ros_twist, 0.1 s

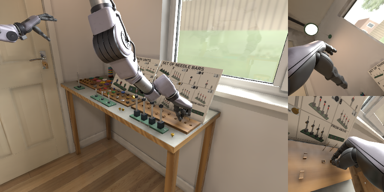R 318 -516 36, 5 -2 -100, 59 -80 5, 0, tips 14 40 124, 21 51 126, 5 44 70, -11 41 62, -27 38 57. L 289 257 449, 92 -15 -37, -34 20 -92, 96, tips 15 12 123, 26 -105 124, 5 -106 125, -16 -106 122, -40 -102 103. Base. Camera -446 -620 434, 87 35 -35, 38 -92 1

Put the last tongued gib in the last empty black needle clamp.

right_twist: {linear: {x: 0.003, y: -0.002, z: 0.031}, angular: {x: 0.00, y: 0.00, z: 0.00}}
right_gripper: {position: 0.001}
right_thumb: {thumb_x: 0.000, thumb_y: 0.000, thumb_z: 0.000}
right_index: {index_x: 0.000, index_y: 0.000, index_z: 0.000}
right_middle: {middle_x: 0.000, middle_y: 0.000, middle_z: 0.000}
right_ring: {ring_x: 0.000, ring_y: 0.010, ring_z: -0.009}
right_little: {little_x: 0.000, little_y: 0.000, little_z: 0.000}
left_twist: {linear: {x: 0.000, y: 0.000, z: 0.000}, angular: {x: 0.00, y: 0.00, z: 0.00}}
left_gripper: {position: 0.096}
left_thumb: {thumb_x: 0.000, thumb_y: 0.000, thumb_z: 0.000}
left_index: {index_x: 0.000, index_y: 0.000, index_z: 0.000}
left_middle: {middle_x: 0.000, middle_y: 0.000, middle_z: 0.000}
left_ring: {ring_x: 0.000, ring_y: 0.000, ring_z: 0.000}
left_little: {little_x: 0.000, little_y: 0.000, little_z: 0.000}
cmd_vel: {linear: {x: 0.000, y: 0.000}, angular: {z: 0.00}}
